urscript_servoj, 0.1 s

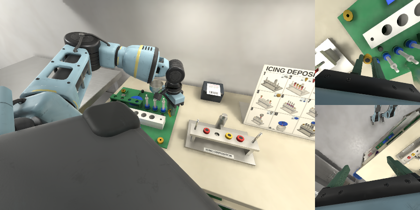R joints 5 131 42 106 -44 98 -141, 349 -314 1305, 0 0 -100, 0 100 0, 110. L joints 121 61 -116 107 93 -75 29, 453 342 971, 0 0 -100, 26 97 0, 25. Torso joints 480. Base. Head 48 43. Camera 116 62 1408, 49 55 -68, 75 -67 0
servoj([0.0786, 2.2898, 0.7261, 1.8489, -0.7625, 1.7167, -2.4536]) # right
rq_move(0) # right
servoj([2.1062, 1.0562, -2.0238, 1.8665, 1.6200, -1.3118, 0.5144]) # left
rq_move(197) # left
set_torso([0.480])
set_base([0.000, 0.000, 0.0000])
set_head([0.8423, 0.7444])

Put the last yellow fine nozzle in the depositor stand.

servoj([0.0712, 2.2894, 0.7230, 1.8500, -0.7652, 1.7121, -2.4553]) # right
servoj([2.1984, 1.0410, -2.0043, 1.8670, 1.6991, -1.3995, 0.5145]) # left
rq_move(223) # left
set_torso([0.482])
set_base([0.000, 0.000, 0.0003])
set_head([0.8409, 0.7447])
